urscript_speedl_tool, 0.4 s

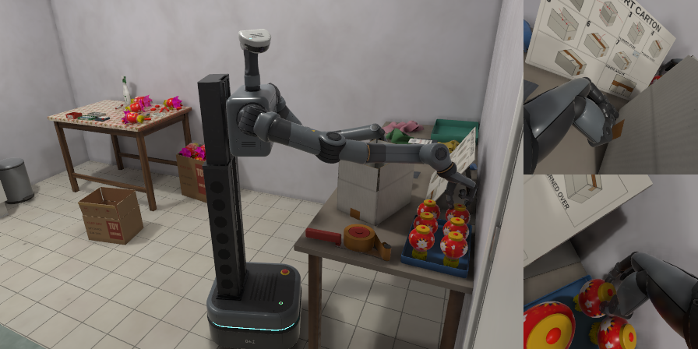R 671 691 1217, 1 99 -17, 100 -2 -3, 22, tips 16 17 123, 25 67 125, 6 45 64, -13 41 57. L 567 725 1609, -33 43 -84, -94 -23 25, 0, tips 23 -44 81, 24 -47 124, 6 -44 75, -13 -41 67. Base. Camera 820, -2 40 91, 100 5 0

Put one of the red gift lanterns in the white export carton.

speedl(in_tool([-0.003, 0.001, -0.019, 0.00, 0.00, 0.00]), a=5) # right
rq_move(236) # right
set_thumb([0.002, 0.003, 0.000]) # right
set_index([0.000, 0.000, 0.000]) # right
set_middle([0.000, 0.000, 0.000]) # right
set_ring([0.000, 0.000, 0.000]) # right
speedl(in_tool([0.000, 0.000, 0.000, 0.00, 0.00, 0.00]), a=5) # left
rq_move(255) # left
set_thumb([0.000, 0.000, 0.000]) # left
set_index([0.000, 0.000, 0.000]) # left
set_middle([0.000, 0.000, 0.000]) # left
set_ring([0.000, 0.000, 0.000]) # left
set_base([0.000, 0.000, 0.000])
